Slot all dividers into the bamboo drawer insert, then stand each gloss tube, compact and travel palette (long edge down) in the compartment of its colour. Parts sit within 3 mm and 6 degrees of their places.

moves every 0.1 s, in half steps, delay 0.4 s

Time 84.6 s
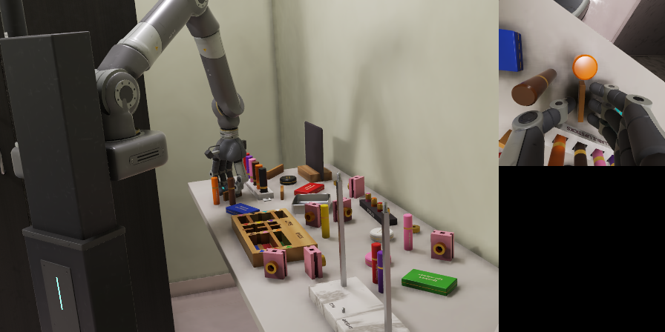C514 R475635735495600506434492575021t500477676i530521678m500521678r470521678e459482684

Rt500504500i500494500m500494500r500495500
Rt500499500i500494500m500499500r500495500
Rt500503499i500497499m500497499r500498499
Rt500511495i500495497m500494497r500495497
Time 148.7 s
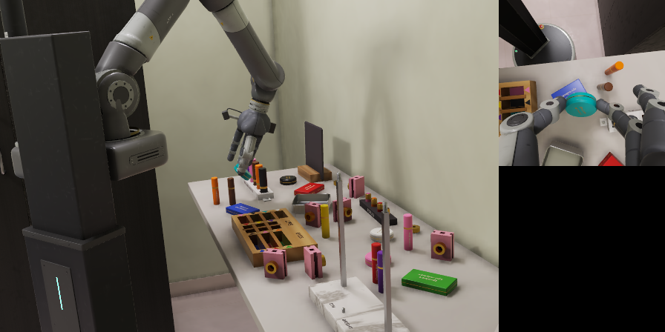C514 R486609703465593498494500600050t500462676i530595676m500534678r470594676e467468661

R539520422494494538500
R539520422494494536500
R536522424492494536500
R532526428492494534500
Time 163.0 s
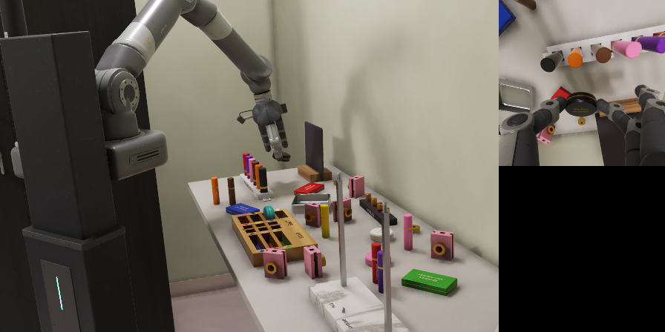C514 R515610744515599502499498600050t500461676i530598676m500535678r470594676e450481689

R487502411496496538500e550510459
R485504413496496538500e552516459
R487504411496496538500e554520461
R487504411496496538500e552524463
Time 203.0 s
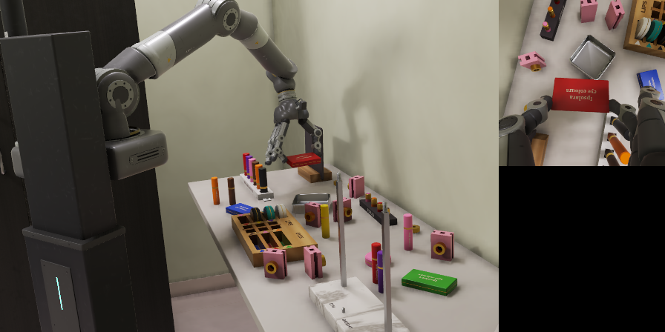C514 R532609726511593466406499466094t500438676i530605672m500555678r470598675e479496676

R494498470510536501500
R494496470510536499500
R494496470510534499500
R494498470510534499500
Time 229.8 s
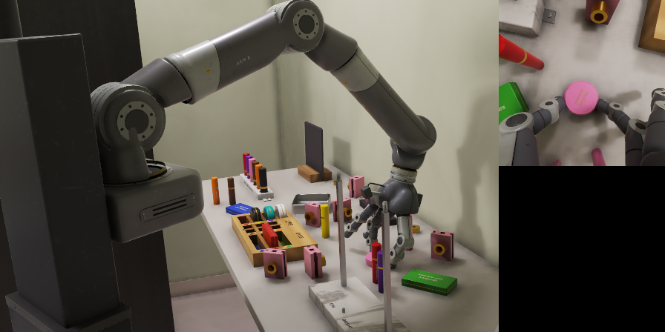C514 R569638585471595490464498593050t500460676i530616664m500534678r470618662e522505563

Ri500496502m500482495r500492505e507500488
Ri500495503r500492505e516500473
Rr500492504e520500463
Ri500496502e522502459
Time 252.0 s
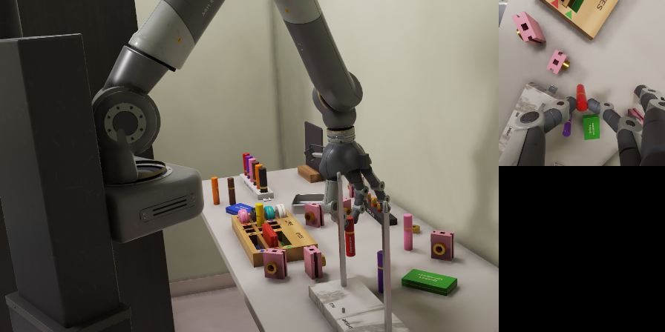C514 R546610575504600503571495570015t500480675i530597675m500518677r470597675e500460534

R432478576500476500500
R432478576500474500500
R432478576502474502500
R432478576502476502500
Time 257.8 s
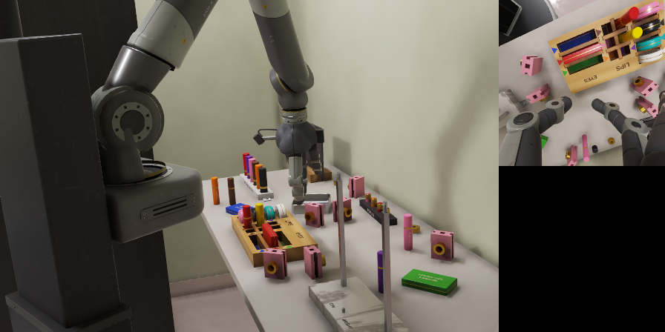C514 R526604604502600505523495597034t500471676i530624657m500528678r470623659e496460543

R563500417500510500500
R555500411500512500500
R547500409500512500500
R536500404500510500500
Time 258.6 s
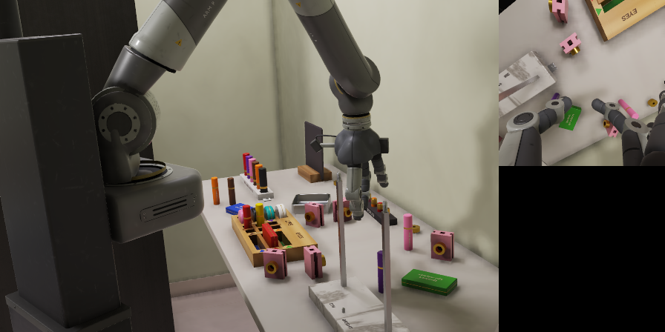C514 R554603571502600505537495593034t500471676i530624657m500528678r470623659e503460523

R505544484e526522499
R500524498e514512505
Re502502504
hold
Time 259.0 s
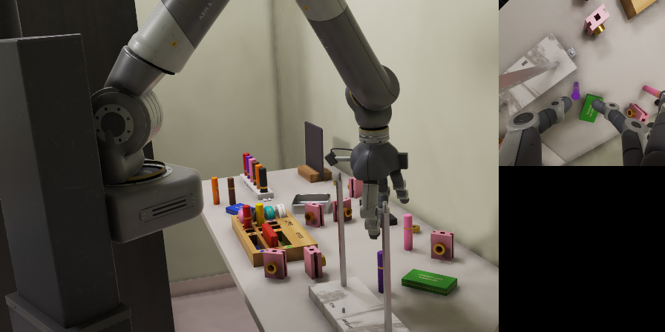C514 R560607551502600505543495590034t500471676i530624657m500528678r470623659e506462514

R500500500
R500504500
R500514500
R502526500
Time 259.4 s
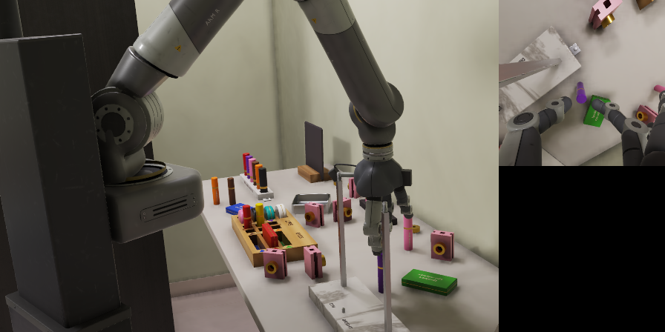C514 R560614547502600505544495590034t500471676i530624657m500528678r470622659e509465514

R502530500
R500528500
R500516502500500498500
hold
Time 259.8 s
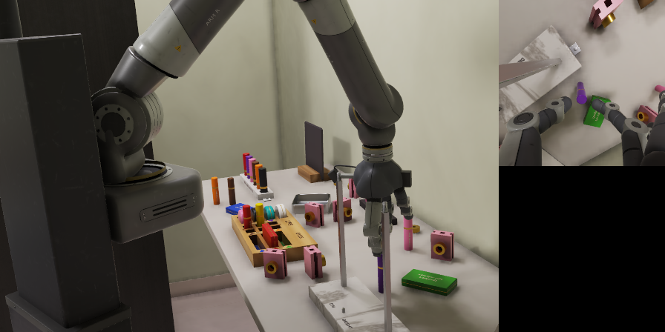C514 R560616547502600504544495590034t500471676i530624657m500528678r470622659e510466514

R498500500
Rt500504500m500496500r500502498
Rt500512500m500488500
hold
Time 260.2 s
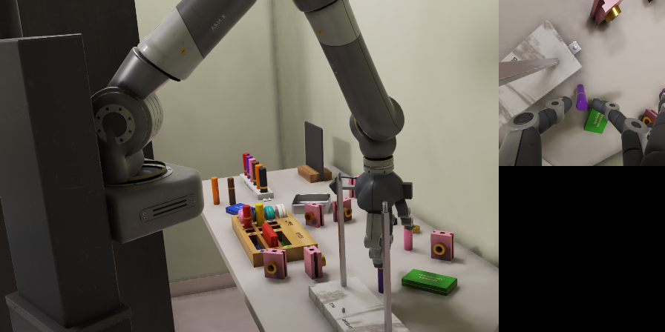C514 R561621547502600504544495590034t500471676i530624657m500528678r470622659e513469516

Rt500502499m500497499
Rt500505498i500495504m500493497r500500499
Rt500507497i500493506m500487495r500496503
Rt500509497i500493506m500486495r500493506
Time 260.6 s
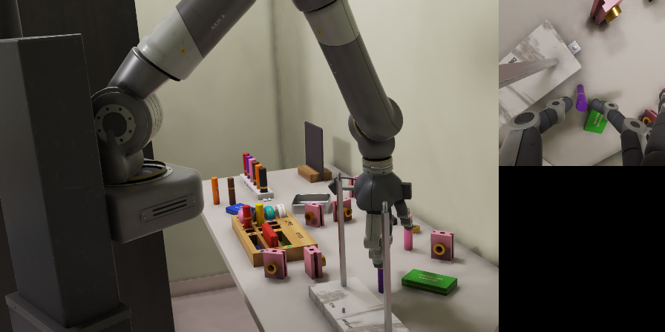C514 R560621547503600504544495590027t500474676i530624657m500524678r470622660e513469516

Ri500492506r500494505
Rt500509497i500492506r500495503
Ri500492506r500496503
Ri500492505r500497502
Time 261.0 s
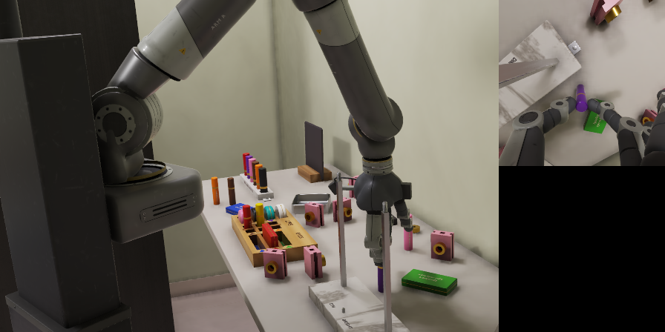C514 R560621547503600504544495590016t500479675i530621660m500518677r470618663e513469516

R500496500i500492505
R500478500i500492505
R500456506i500492505r500499500
R498440532500496500500
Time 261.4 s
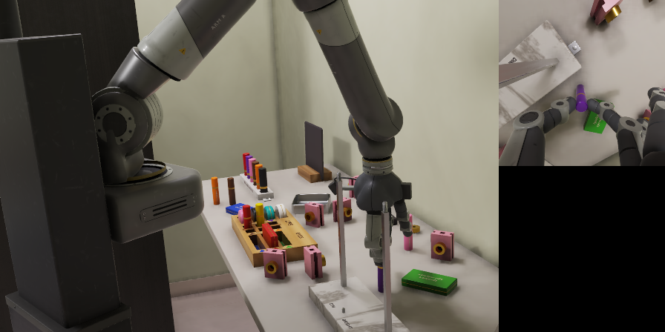C514 R560621547503600504544495590015t500479675i530613666m500518677r470609669e513469516

R498436562500494500500i500496502r500497502
R497456588500492500500r500495503
R492480602500490502500
R482492605500490502500i500499500r500498501
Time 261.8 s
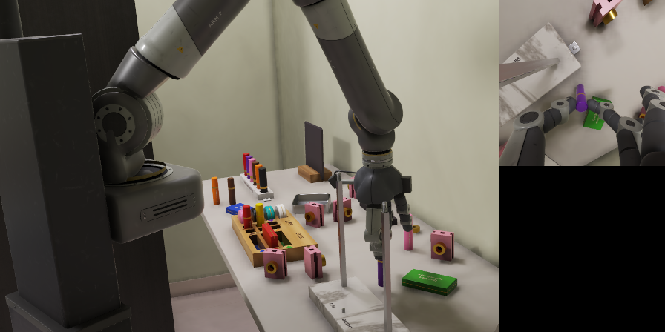C514 R561618547503600504544495590015t500479675i530604672m500518677r470608670e510466515

R468492602500488500500i500498501r500498501
R454490596500488500500e491500544
R447490593500488500500i500497501r500498501e490498541
R443490589500490500500e486496543
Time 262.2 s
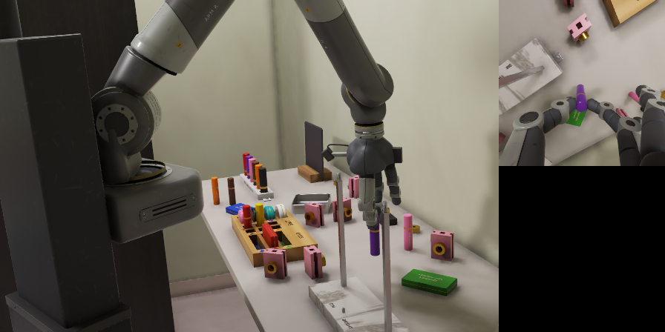C514 R559607565502600505538495592015t500479675i530599675m500518677r470603673e507463523

R437490587502490500500
R433490584502488500500
R431490580500488500500r500498501
R431492580500488500500
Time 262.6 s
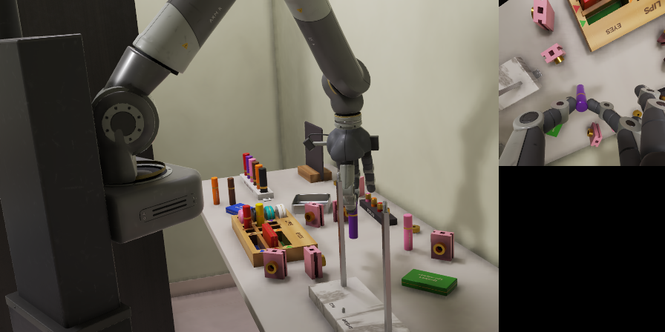C514 R552605585501600504531495595015t500479675i530597676m500518677r470602674e505464533

R431492582502488500500
R431490580502490500500
R431490580500490500500
R429492580500488500500
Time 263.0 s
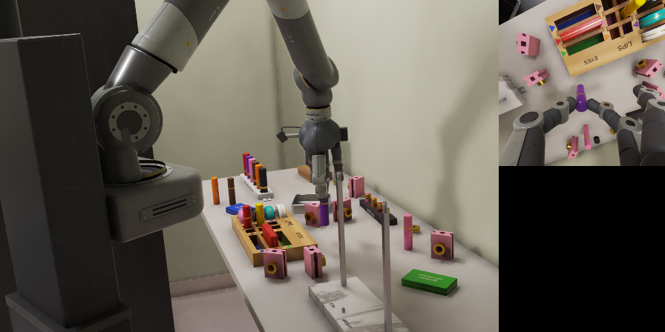C514 R538603604501600505523495597015t500479675i530595676m500518677r470601674e501463543

R431496578500488502500
R442518569502490500500
R455542554502494500500
R474550533e510536537
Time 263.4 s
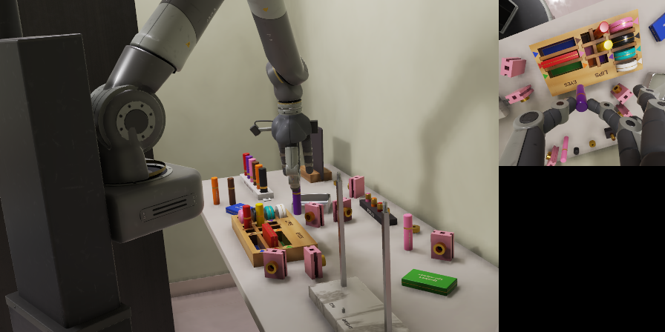C514 R520601625501600505513495599015t500479675i530595676m500518677r470599675e496464554

R491544512502498500500e513528523
R498524500e507514510
Re504504502
R500500500500500500500
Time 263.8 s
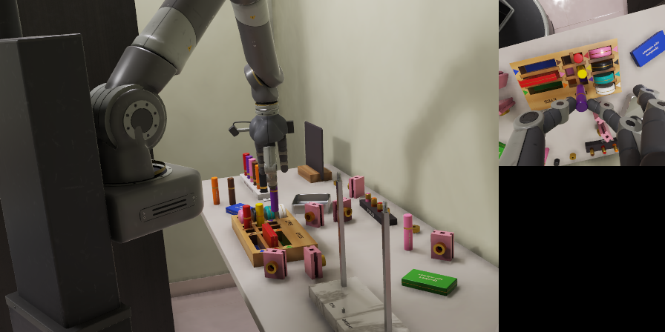C514 R507605640500600505506495600015t500479675i530595676m500518677r470599675e493469565

hold
hold
R500502500500500498500
R500508500498500494500
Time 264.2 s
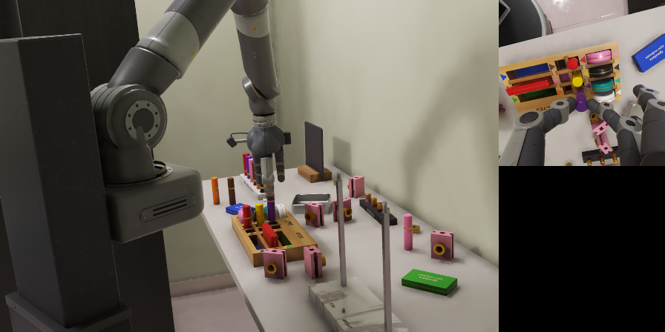C514 R506611642500600505505495600015t500479675i530595676m500518677r470599675e495473568

R500514500
R498518500
R500526500
R500530500
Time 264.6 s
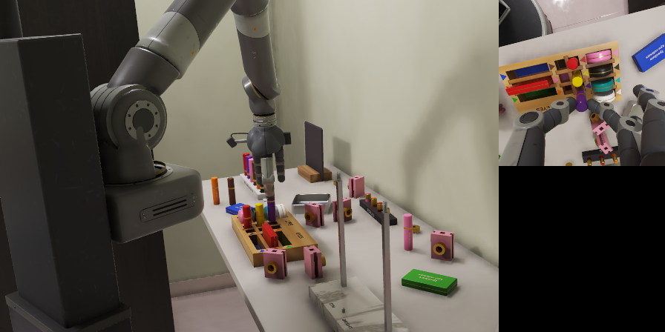C514 R506611642501600505505495600015t500479675i530595676m500518677r470599675e495473569

R500526500
R500520498
hold
hold
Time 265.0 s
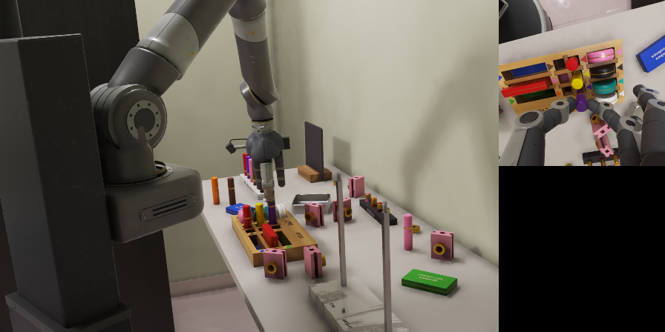C514 R506616642503600504505496600015t500479675i530595676m500518677r470599675e494475572

hold
R500500500
Rt500507498m500491497r500499500
Rt500502499m500497499
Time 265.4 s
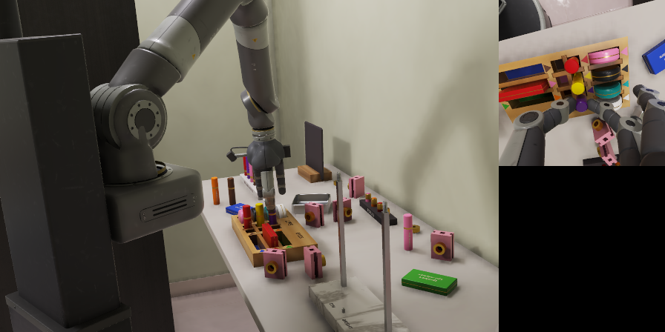C514 R506620642503600504505496600015t500479675i530595676m500518677r470599675e495477574

Rt500499500m500501500r500501500
Rt500498500m500502500r500501500
Rt500497500m500502500
hold
hold
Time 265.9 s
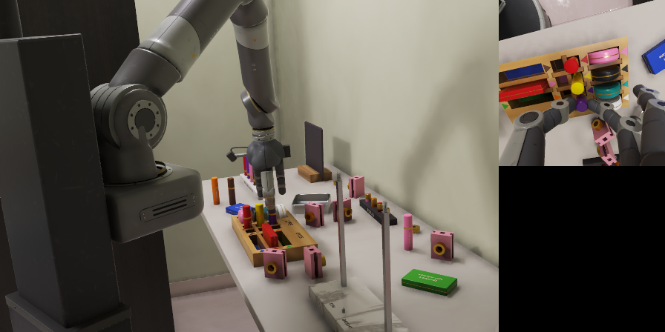C514 R506620642503600504505496600016t500479675i530595676m500518677r470598675e495477574

Rt500499500i500512494m500502500r500510494
Rt500499500i500517491r500514491
Ri500520488m500502500r500514491
Rt500499500i500516489r500513491
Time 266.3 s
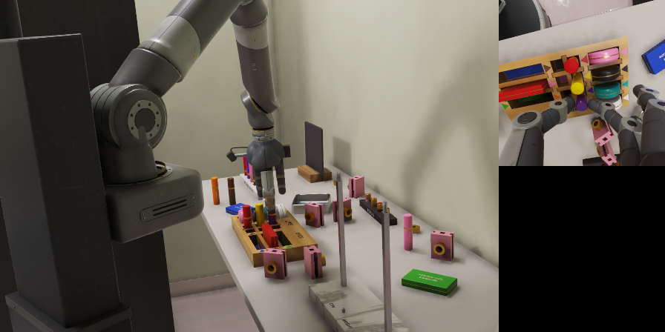C514 R506620642503600504505496600021t500476675i530595676m500521678r470600675e495477574

Ri500514489r500513490
hold
R500496500t500495500i500506495m500505500r500506495
R500478500t500486500m500513500
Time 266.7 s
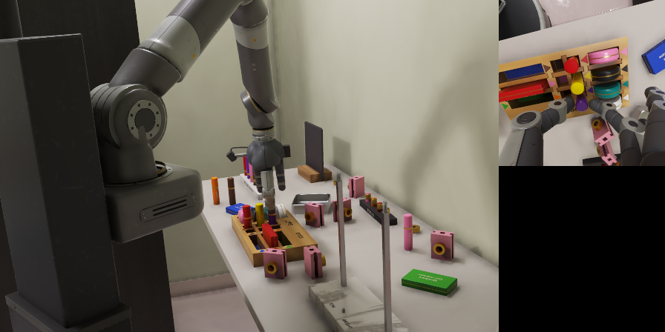C514 R506620642503600504505496600024t500475675i530612667m500523678r470613667e495477574

R502462496500502500500t500479500m500521500
R515458481500512502500t500473500i500501499m500526500
R530466464500524506500t500471500m500528500r500501499
R541486454500530508500t500473500m500526500
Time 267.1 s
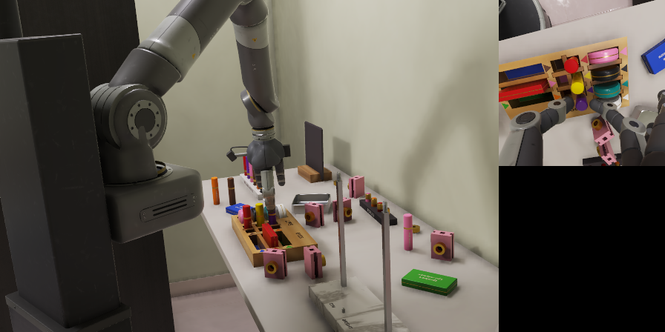C514 R506619642503600504505496600028t500473675i530623658m500525678r470623658e495477573

R543504448502534508500t500481500
R543510446502536508500r500502498
R543508446502536508500
R543510446504536508500
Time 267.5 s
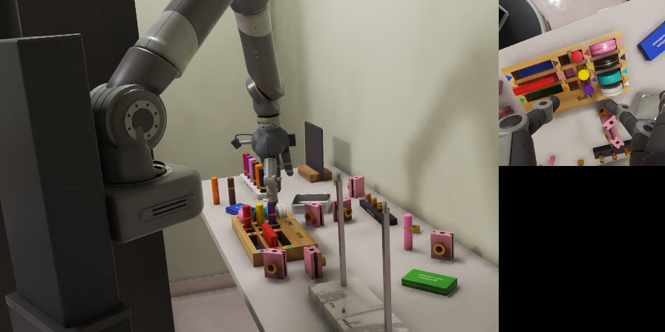C514 R510611636501600504518496598086t500445676i530625657m500554678r470623658e494471567

R543510448504534508500
R543510446504534508500r500503497
R543510446504534506500
R545510446504536506500
